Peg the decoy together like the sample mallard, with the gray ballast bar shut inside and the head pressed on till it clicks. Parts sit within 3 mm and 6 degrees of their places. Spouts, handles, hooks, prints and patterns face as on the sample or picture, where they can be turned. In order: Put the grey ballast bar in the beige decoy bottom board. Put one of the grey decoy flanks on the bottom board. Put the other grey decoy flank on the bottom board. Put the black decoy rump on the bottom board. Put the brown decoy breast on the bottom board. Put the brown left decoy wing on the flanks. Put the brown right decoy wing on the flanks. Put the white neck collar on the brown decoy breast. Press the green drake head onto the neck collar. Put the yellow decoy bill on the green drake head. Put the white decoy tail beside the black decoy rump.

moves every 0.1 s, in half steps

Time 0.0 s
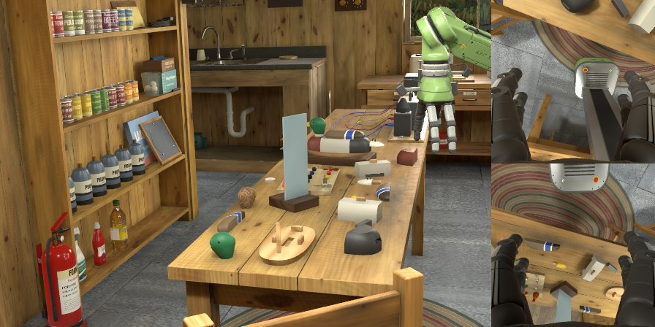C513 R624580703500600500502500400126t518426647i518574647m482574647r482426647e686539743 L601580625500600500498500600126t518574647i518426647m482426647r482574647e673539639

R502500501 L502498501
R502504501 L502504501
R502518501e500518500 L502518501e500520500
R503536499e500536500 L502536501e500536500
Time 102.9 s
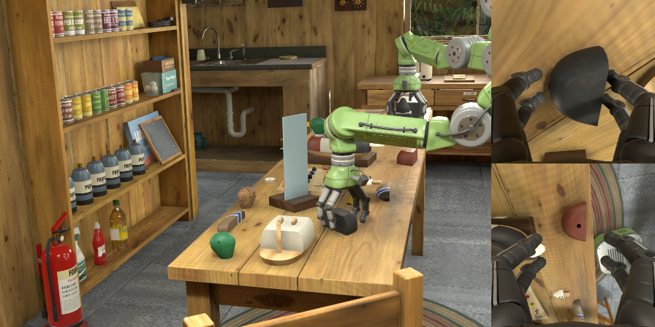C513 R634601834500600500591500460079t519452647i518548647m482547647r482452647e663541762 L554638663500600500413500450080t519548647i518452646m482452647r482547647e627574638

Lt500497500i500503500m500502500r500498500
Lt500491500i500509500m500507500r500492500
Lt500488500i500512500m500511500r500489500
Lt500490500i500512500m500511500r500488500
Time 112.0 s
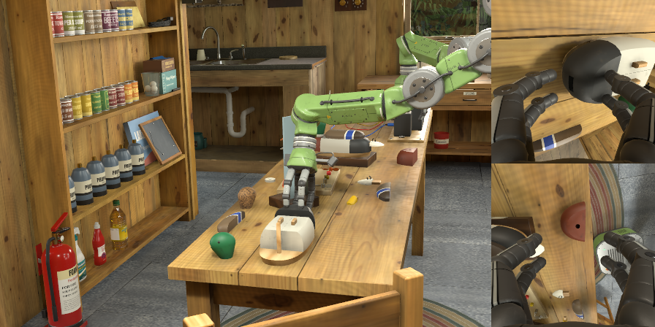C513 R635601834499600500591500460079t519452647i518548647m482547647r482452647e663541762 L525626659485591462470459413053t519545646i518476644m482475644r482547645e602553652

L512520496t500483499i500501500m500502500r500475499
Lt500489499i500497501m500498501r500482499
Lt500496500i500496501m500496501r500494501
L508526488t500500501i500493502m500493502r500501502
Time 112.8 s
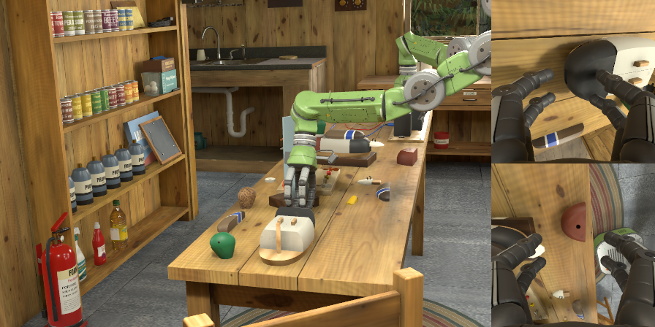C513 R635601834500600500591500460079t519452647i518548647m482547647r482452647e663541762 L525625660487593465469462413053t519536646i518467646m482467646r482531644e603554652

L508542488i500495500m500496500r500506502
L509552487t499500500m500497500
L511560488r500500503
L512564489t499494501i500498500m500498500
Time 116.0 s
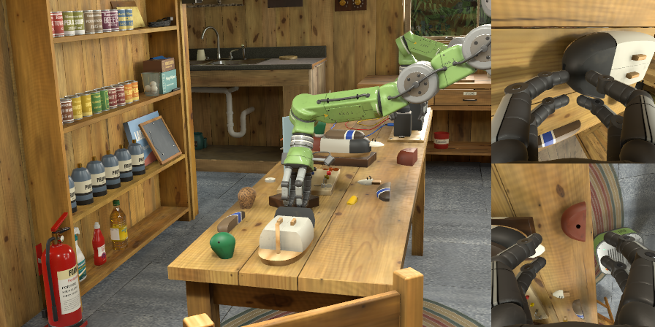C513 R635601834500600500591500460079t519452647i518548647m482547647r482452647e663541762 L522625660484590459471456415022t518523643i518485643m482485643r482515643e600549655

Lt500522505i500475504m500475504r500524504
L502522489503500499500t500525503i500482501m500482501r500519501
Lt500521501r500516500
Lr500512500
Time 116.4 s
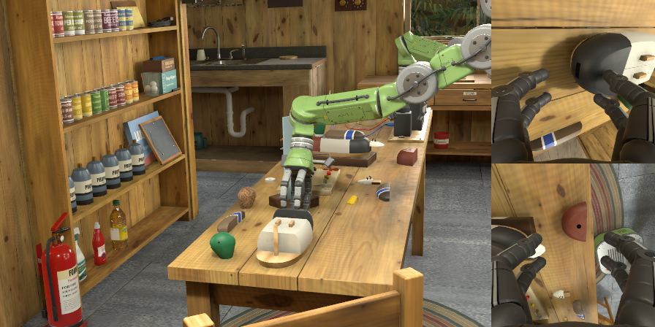C513 R634601834500600500591500460079t519452647i518548647m482547647r482452647e663541762 L522627660484590459471456415073t518549647i518460647m482460647r482540646e600549655

hold
L506498494t500499500
L507494497t500495500r500501500
L505486496t500492500r500499500
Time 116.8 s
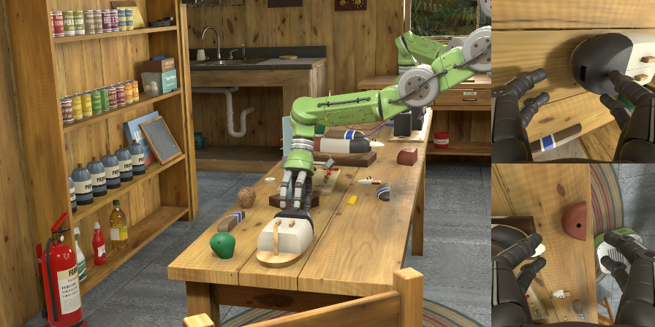C513 R634601834500600500591500460079t519452647i518548647m482547647r482452647e663541762 L522628659484590460471457414078t518553647i518458647m482458647r482548646e601551654

L503476495503500499500t500491500r500497500
L503476488504500498500t500492500r500495500
L506484480508500496500
L508492474509502494500
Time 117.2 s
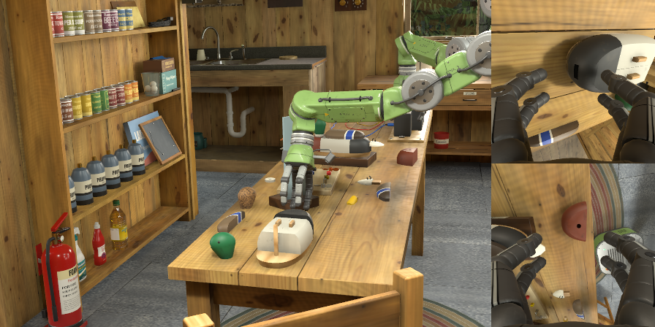C513 R634601834500600500591500460079t519452647i518548647m482547647r482452647e663541762 L523624658485592463470460413068t518543647i518458647m482458647r482544646e603554651

L509496472509502494500
L507498478507502497500
L506498487504500498500r500499500
L503498495
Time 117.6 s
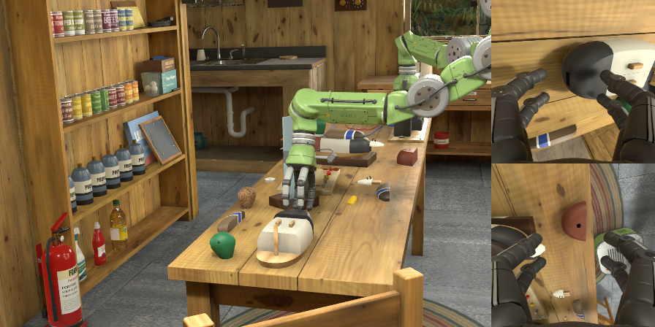C513 R634601834500600500591500460079t519452647i518548647m482547647r482452647e663541762 L524623654488594468468465412068t518542647i518458647m482458647r482543646e604556647

hold
hold
hold
hold
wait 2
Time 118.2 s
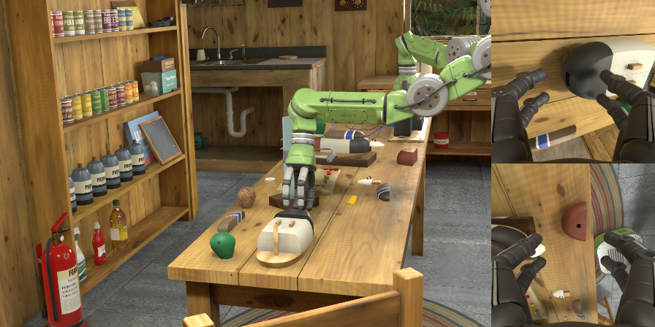C513 R634601834500600500591500460079t519452647i518548647m482547647r482452647e663541762 L524623654488594468468466412068t518542647i518458647m482458647r482542646e604556647

L503500495
hold
hold
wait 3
L501502498497500501500
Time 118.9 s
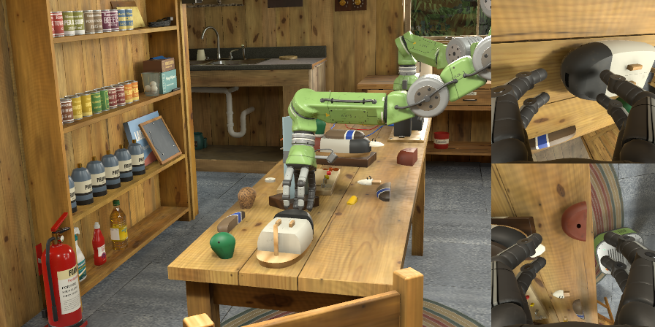C513 R634601834500600500591500460079t519452647i518548647m482547647r482452647e663541762 L524623653488594467468465412068t518542647i518458647m482458647r482542646e604556647

L499506497
L501514498
L502522497
L504526498
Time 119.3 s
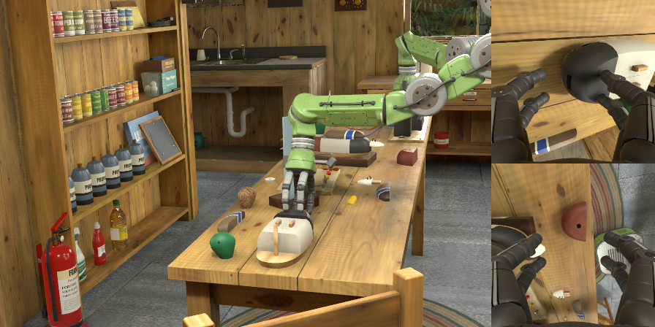C513 R634601834500600500591500460079t519452647i518548647m482547647r482452647e663541762 L524627653488593466469464412068t518542647i518458647m482458647r482543646e603556648

L504528498
L505532496
L505530496
Lr500496502
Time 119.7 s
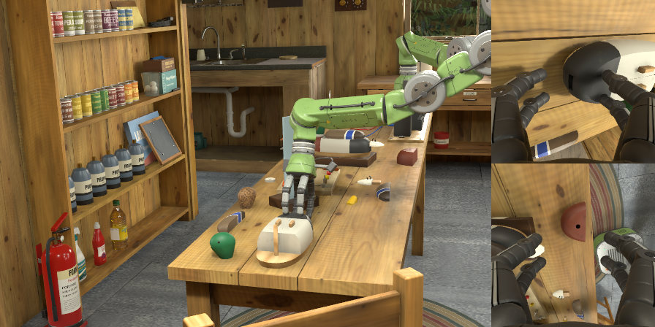C513 R635601834500600500591500460079t519452647i518548647m482547647r482452647e663541762 L524629654486593465469462413070t519545647i518458647m482458647r482546645e602554649

L504522493t500497500
L504514491t500496500r500493502
L506504492t500495500
L506500492r500492502
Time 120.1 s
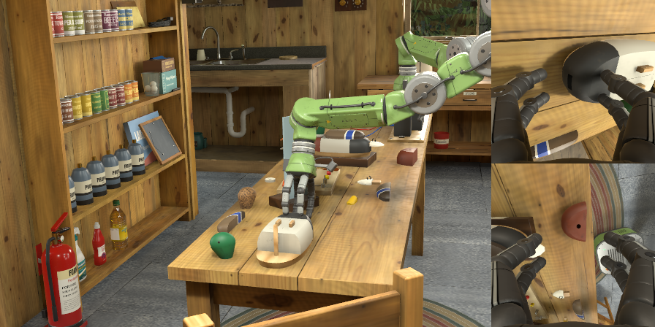C513 R634601834500600500591500460079t519452647i518548647m482547647r482452647e663541762 L524629654487593465469462413068t519542647i518458647m482458647r482544647e602555649

L504498493t500496499r500493501
L505498496
Lt500499500r500495500
Lt500502501
hold
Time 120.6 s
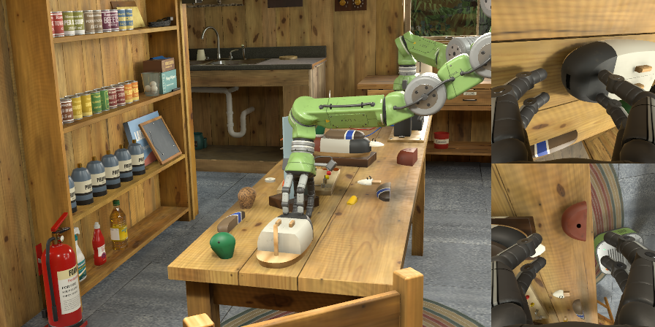C513 R634601834500600500591500460079t519452647i518548647m482547647r482452647e663541762 L523628653487593466469464412066t519540646i518458647m482458647r482542647e603555648

R501500498 L507500497t500497500i500503500m500503500
R502506497 L511490502503502499500t500495500i500505500m500505500r500495499
R501514496 L517478511503508499500
R502538494 L533460534504518498500t500499500i500501500m500501500r500499500
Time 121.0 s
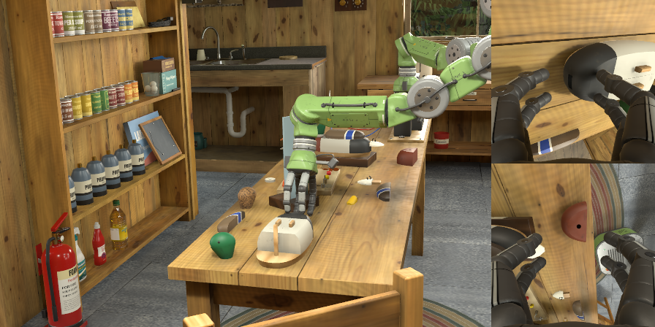C513 R634603834500600500591500460079t519452647i518548647m482547647r482452647e663542762 L525626655487594467466465413059t519537647i518462647m482462647r482538647e605558648

R502562494 L551452556508528496500t500483497i500524495m500524495r500476495
R502580497 L567462576509538494500t500499500i500502500m500502500r500498500
R501582498 L576478587509544494500t500502500i500499500m500499500
R501564498 L580492592507546493500r500510502
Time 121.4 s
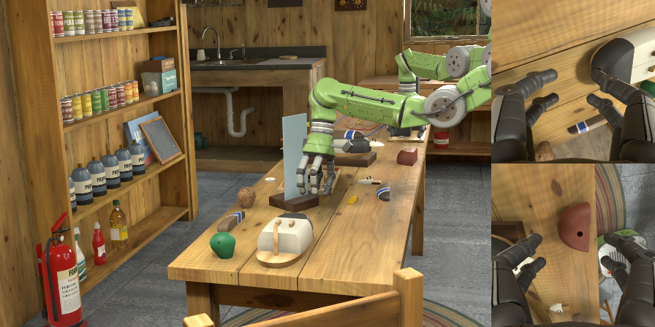C513 R634618833500600499591500460079t519452647i518548647m482547647r482452647e663549762 L537619670482596477444471422047t519532646i518469646m482469646r482531646e617564649

R502540497 L580498592508546491500
R501516498 L580500592509546490500
L580500592509546490500
L580500592507546490500
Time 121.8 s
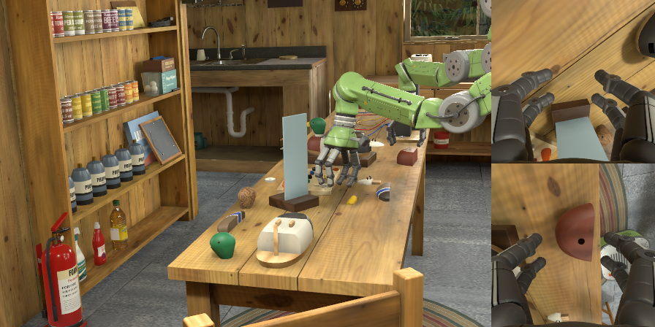C513 R634624833500600500591500460079t519452647i518548647m482547647r482452647e663551762 L554619690482598488420479444053t519535646i518466646m482466646r482535647e627568652

L578502591505546489500
L578508591506546487500
L577512593506546487500
L577518593505546489500
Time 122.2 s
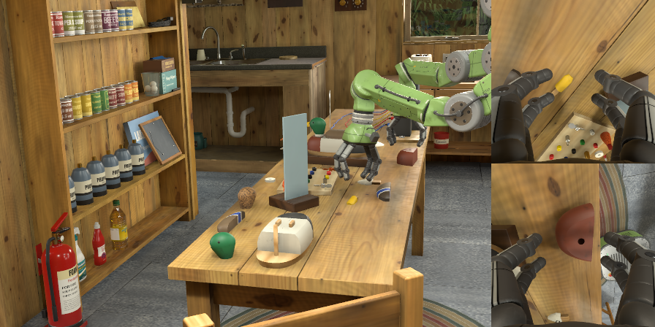C513 R634624833500600500591500460079t519452647i518548647m482547647r482452647e663551762 L569620708487599495406486470053t519535646i518466646m482466646r482535647e632568658

L578522591503546488500
L577524590502546487500
L575522589501546488500
L567518579501540491500
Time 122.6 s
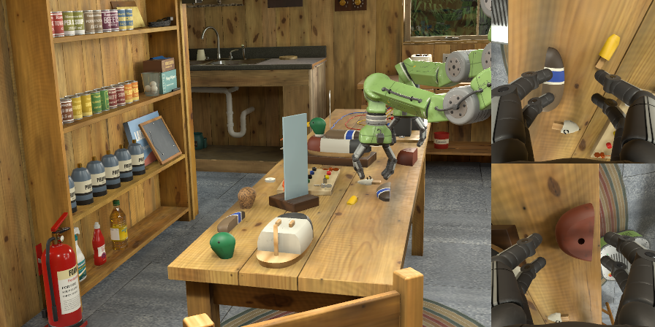C513 R634624833500600500591500460079t519452647i518548647m482547647r482452647e663551762 L587625730496600499400496508053t519535646i518466646m482466646r482535647e634565667

L554514563501532491500
L534508540502520494500
L517502518
L507498504503502499500
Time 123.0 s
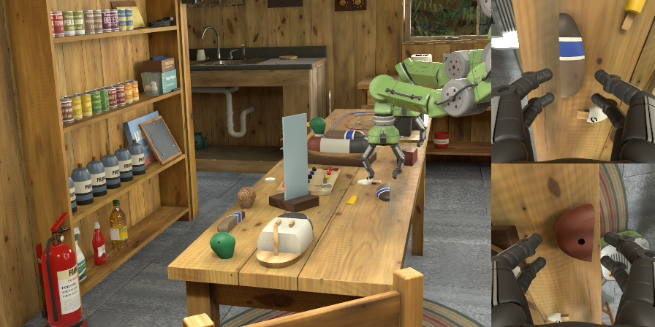C513 R634624834500600500591500460079t519452647i518548647m482547647r482452647e663551762 L595628740500600500403500523053t519535646i518466646m482466646r482535647e635562673

hold
hold
L499498497500500500500
hold
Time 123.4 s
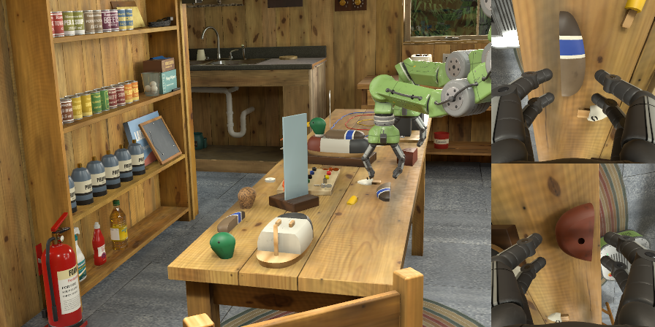C513 R634624833500600500591500460079t519452647i518548647m482547647r482452647e663551762 L595627740500600500403500524053t519535646i518466646m482466646r482535647e635562673

hold
R503502499 L502500497
R503508499500498500500
R504524498 L502498497
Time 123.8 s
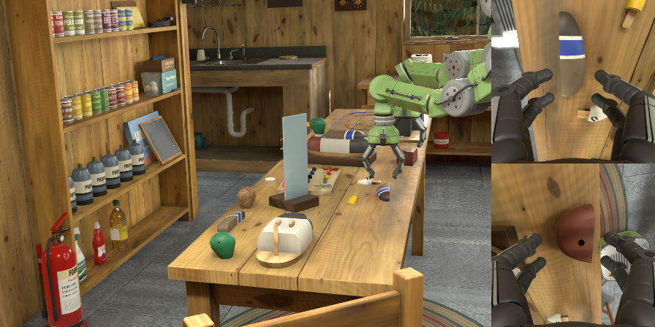C513 R634625834500600500592500460079t519452647i518548647m482547647r482452647e663551762 L595628740500600500403500524053t519535646i518466646m482466646r482535647e635562673

R503538499
R503548499
R503548499
R502540497
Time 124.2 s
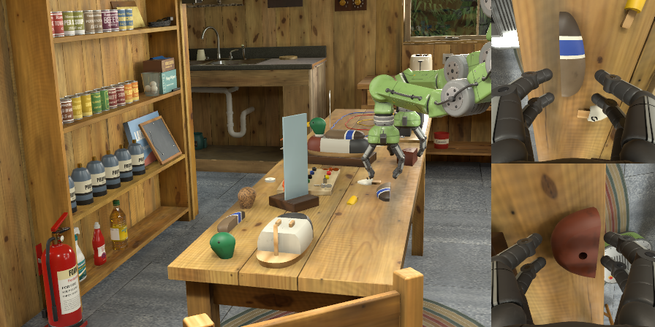C513 R634635834500600499592500460079t519452647i518548647m482547647r482452647e662555764 L595628740500600500403500524054t519535646i518466646m482466646r482535647e635562673

R502524497
R501508496
hold
R501498498
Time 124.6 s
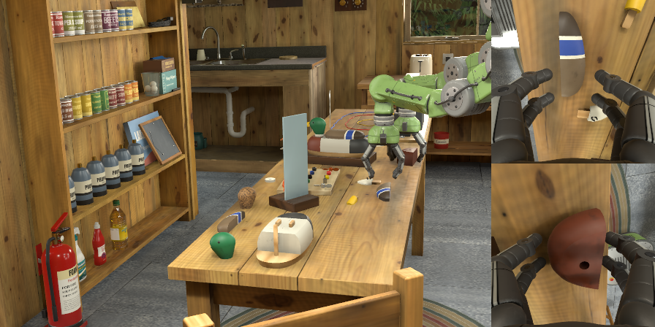C513 R634638834500600500592500460079t519452647i518548647m482547647r482452647e662556764 L595628740500600500403500524054t519535646i518466646m482466646r482535647e635562673

Rt500503500i500497500m500497500r500502500
Rt500508500i500492500m500492500r500508500
Rt500512500i500488500m500488500r500512500
Ri500488500m500488500r500512500
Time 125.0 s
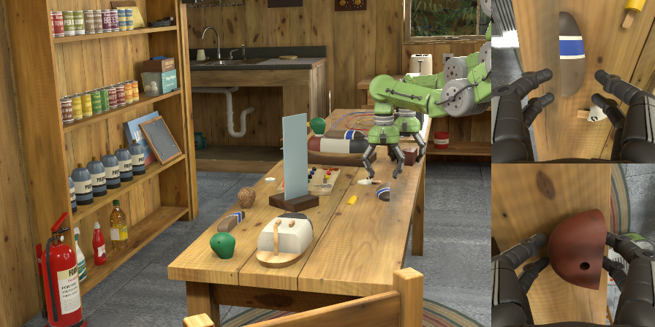C513 R634638834500600500592500460066t519460647i518541647m482541647r482458647e662556764 L595628740500600500403500524054t519535646i518466646m482466646r482535647e635562673

R502498497t500511500i500488500m500488500r500512500
Rt500505499i500493499m500493499r500507499
Rt500518496i500475494m500475494r500525494
Rt500529490i500459485m500459485r500540485
Rt500533488i500454481m500454481r500545482
hold
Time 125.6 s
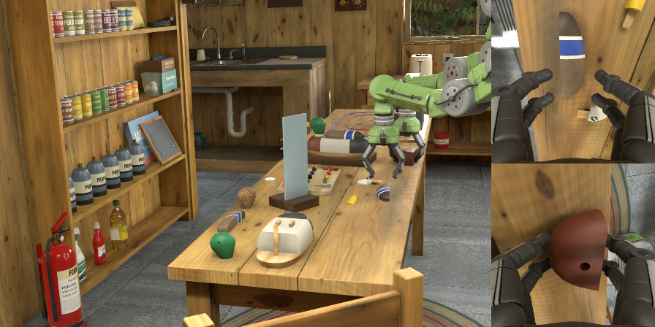C513 R634638834500600500592500460054t519466646i518536646m482536646r482465646e662556764 L595628740500600500403500524054t519535646i518466646m482466646r482535647e635562673

Rr500543483
Rt499531489
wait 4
R501496496
hold
hold
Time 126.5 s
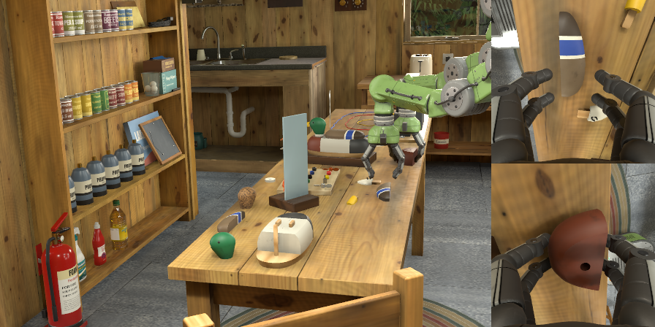C513 R634638834500600500592500460055t519466646i518536646m482536646r482465646e662556764 L595628740500600500403500524054t519535646i518466646m482466646r482535647e635562673

hold
R501494498
R501488498
R501476498
R502462497
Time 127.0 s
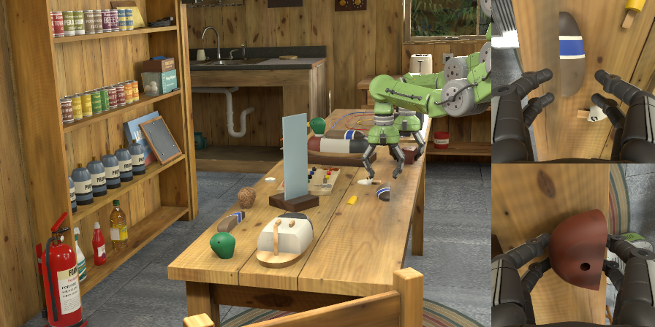C513 R634636834500600500592500460055t519466646i518536646m482536646r482465646e662555763 L595628740500600500403500524054t519535646i518466646m482466646r482535647e635562673

R501438498
R504422498e501466498 Le498500503
R501408498
R502410497
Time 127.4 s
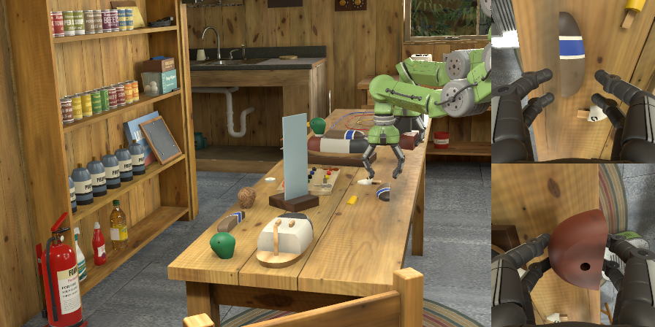C513 R635624834500600500592500460055t519466646i518536646m482536646r482465646e663550762 L595628740500600500403500524054t519535646i518466646m482466646r482535647e635562673

R501430498
R501456498
R501478498
hold
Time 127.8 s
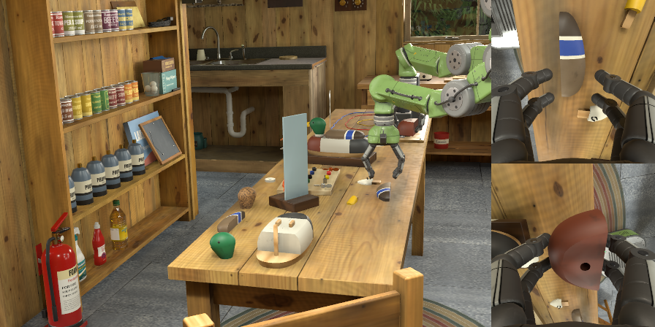C513 R634611834500600500592500460055t519466646i518536646m482536646r482465646e663546761 L595628740500600500403500524054t519535646i518466646m482466646r482535647e635562673

hold
hold
L501502498
L503510499
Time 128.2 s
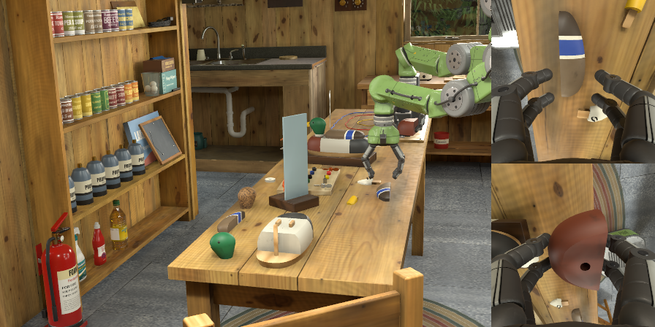C513 R634611834500600500592500460055t519466646i518536646m482536646r482465646e663546762 L595628740500600500403500524054t519535646i518466646m482466646r482535647e635562673

L503524499
L503538499
L501546498
L502544497
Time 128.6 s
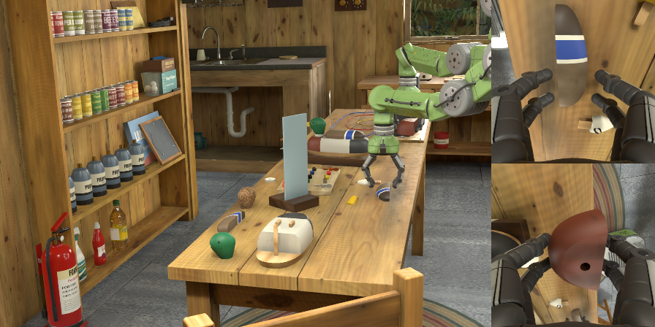C513 R634611834500600500592500460055t519466646i518536646m482536646r482465646e663546762 L595637740501600500403501524054t519535646i518466646m482466646r482535647e634562674

L502532497
L501516498
L502506497
L502502497
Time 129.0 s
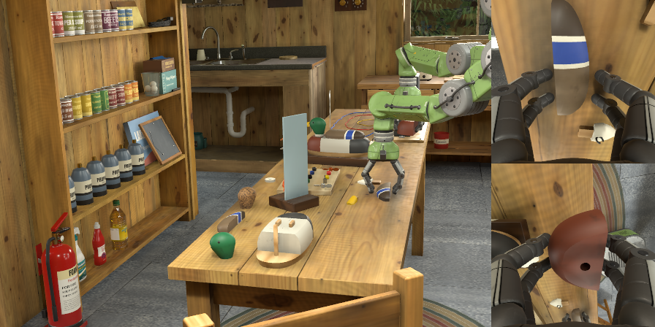C513 R634611834500600500592500460055t519466646i518536646m482536646r482465646e663546762 L595640741500600500403500524054t519535646i518466646m482466646r482535647e634562675

hold
Lt500498500i500502500m500502500r500497500
Lt500492500i500508500m500508500r500492500
Lt500488500i500511500m500511500r500488500
Lt500495499i500508499m500507499r500492499
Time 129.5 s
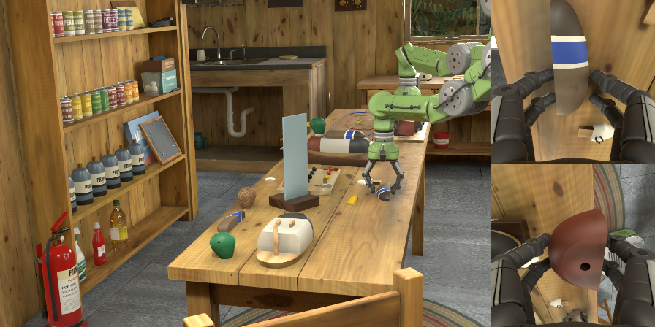C513 R634611834500600500592500460055t519466646i518536646m482536646r482465646e663546762 L595640741500600500403500524041t519528646i518471646m482471646r482530647e634562675

Lt500488497i500519495m500518495r500480495
Lt500481493i500528490m500527490r500473490
Lt500478492i500529489m500529489r500472489
Lm500527489
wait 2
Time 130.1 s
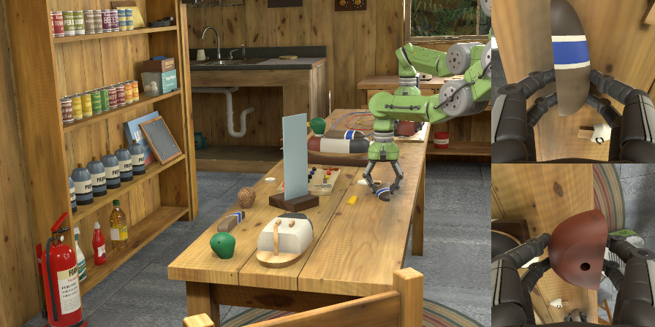C513 R634611834500600500592500460055t519466646i518536646m482536646r482465646e663546762 L595640741500600500403500524035t519526646i518475646m482476645r482525646e634562675

R502490497 L502496497
R499478497 L502490497
R487450494500498500500 L500476493500496500500
R469424489500494500500 L500462486499488502500
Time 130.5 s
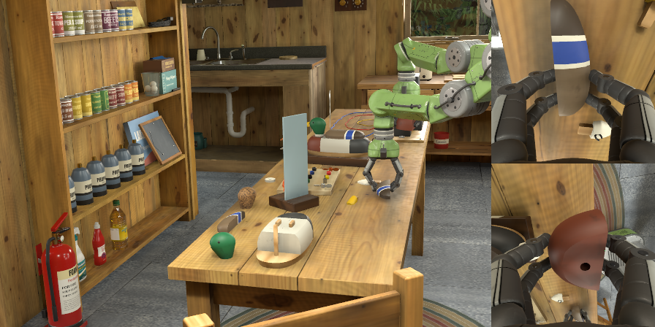C513 R633606833500600500592500461055t519466646i518536646m482536646r482465646e663544762 L595638740500600500403500523035t519526646i518475646m482476645r482525646e634563674

R437406479501490498500 L494442469499470502500
R409398470500486500500e458460508 L491422453500452500500e503508485
R391392461500482500500 L486406438500438500500
R386394455500480500500e443454510 L486400428500428500500e503506478
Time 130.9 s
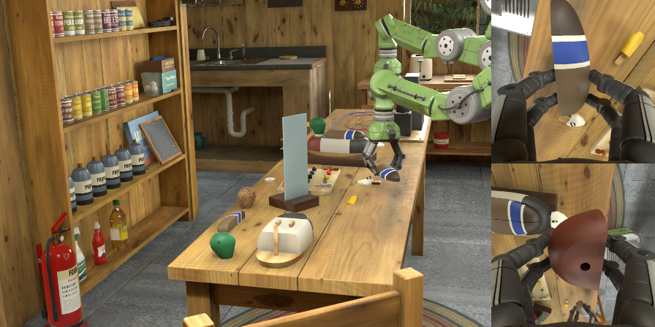C513 R613583827501600500596500472055t519466646i518536646m482536646r482465646e655535762 L593620730499600500401499485035t519526646i518475646m482476645r482525646e636566667

R389396450500480500500 L486408423500424500500
R395400449499480502500e441450506 L485420425500422500500e498504482
R401418446499480502500 L487448426498422499500
R405442444499480502500 L486474428498422499500
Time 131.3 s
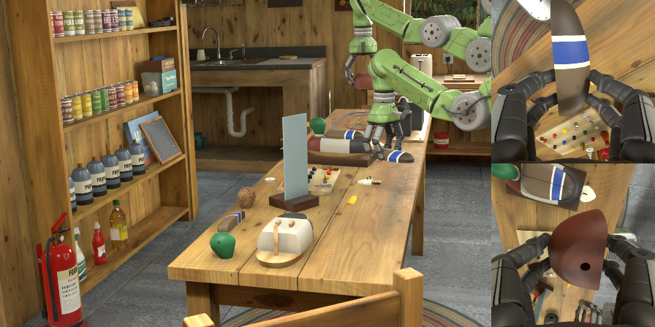C513 R590565816501600500599500486055t519466646i518536646m482536646r482465646e643524762 L590606714499600501424500435035t519526646i518475646m482476645r482525646e637568658

R410470437499480502500 L485490425498424499500
R415488433499480502500 L484496424498424499500
R422496430501482503500 L484500424498424499500
R425496428501482503500 L485500425498424499500
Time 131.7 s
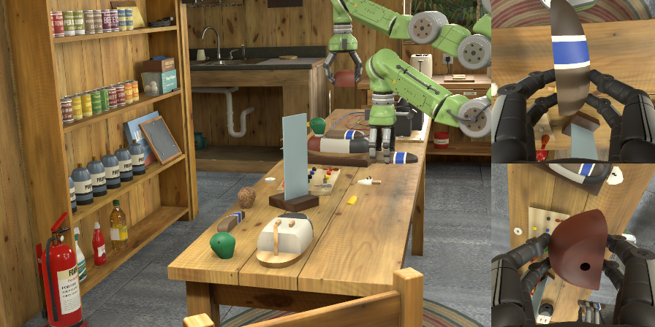C513 R572562803500600500600500500055t519466646i518536646m482536646r482465646e633521759 L586606699500600500471500404035t519526646i518475646m482476645r482525646e638571650

R433498424500480500500 L485500425498424499500
R437496422500480500500 L485498425500424500500
R442496418501480503500 L487500426500424500500
R449496415501480503500 L487500426498424499500
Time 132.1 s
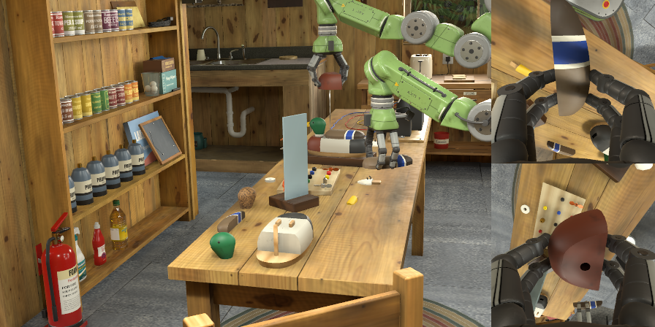C513 R558562786500600500599500515055t519466646i518536646m482536646r482465646e625520752 L583606684500600500526500403035t519526646i518475646m482476645r482525646e641572642

R454498411499480502500 L487500426498424499500
R456498408499480502500 L487498426500426500500
R463498405499480502500 L486498431499430502500
R468498401500480500500 L489500437497436501500
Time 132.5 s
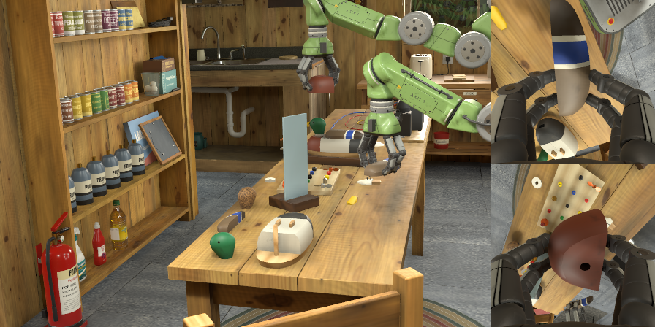C513 R549562767500600500595500530055t519466646i518536646m482536646r482465646e620520744 L579606669500600500572500430035t519526646i518475646m482476645r482525646e643571636

R473496397500480500500 L492498454498452499500
R478496393499480502500 L497500472500472500500
R484498391499480502500 L499498487499488502500
R490498390499480502500
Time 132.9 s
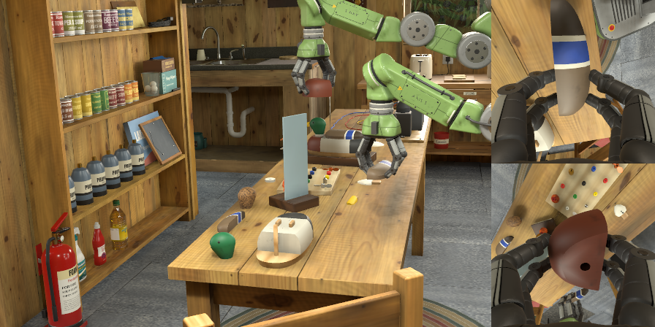C513 R544562744499600500590500544055t519466646i518536646m482536646r482465646e618521734 L578606663500600500584500445035t519526646i518475646m482476645r482525646e644571634

R495498386499480502500 L501498498500500500500
R499498384500482500500
R502498379500482500500 L503498499
R508498377500480500500
